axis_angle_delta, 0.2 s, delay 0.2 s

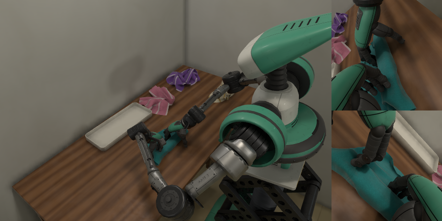R 420 64 797, -5 -2 -100, 99 10 -5, 87, tips 15 -4 125, 21 97 125, 4 98 125, -13 98 121, -28 97 106. L 447 196 826, 0 9 -100, -8 99 9, 51, tips 14 -14 124, 22 -79 126, 4 -80 125, -13 -80 122, -28 -82 109. Base. Camera -70 814 1708, 46 -63 -62, -83 -56 -4

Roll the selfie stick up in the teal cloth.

right position: 0.0 0.0 0.0; rotation: 0.20 0.97 -0.10 0.1; gripper: 8.6; thumb: 0.0 0.0 0.0; index: 0.0 0.1 0.0; middle: 0.0 0.0 0.1; ring: 0.0 0.0 0.0; little: 0.0 0.1 0.0
left position: 0.7 0.1 -0.2; rotation: 0.97 -0.16 0.20 0.5; gripper: 5.2; thumb: 0.0 0.1 0.0; index: -0.1 -0.2 0.0; middle: 0.0 0.0 0.0; ring: 0.0 0.0 0.0; little: 0.0 0.0 0.0
base: 0.0 0.0 0.0
